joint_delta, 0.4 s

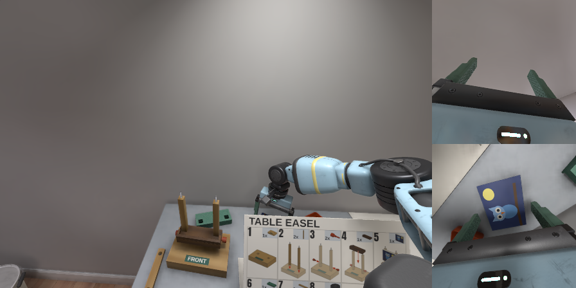R joints 95 56 -112 72 104 -65 68, 482 -436 63, -8 13 -99, 82 57 1, 110. L joints 105 31 -19 85 53 -78 50, 579 284 776, 93 -37 -4, 26 70 -66, 110. Torso joints 502. Base. Camera 118 -37 656, 81 -36 -46, -41 -91 0

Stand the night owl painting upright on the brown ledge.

R457479507463503529482500 B500500500
